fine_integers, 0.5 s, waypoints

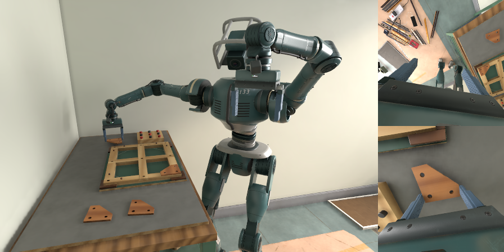R 237 -703 46, 0 0 -100, 78 -63 0, 85. L 511 234 366, 0 0 -100, 0 -100 0, 110. Base. Camera 1181 438 529, -81 -52 -28, -53 85 -1
23692,-70332,4624,-28365,-13503,-43,8542,51119,23416,36644,-31413,-13,-25,11000,0,0,0

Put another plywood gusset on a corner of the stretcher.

27809,-67102,8316,-24262,-19999,-24,7575,51129,23424,36633,-31415,-11,-23,11000,-10,-8,-3
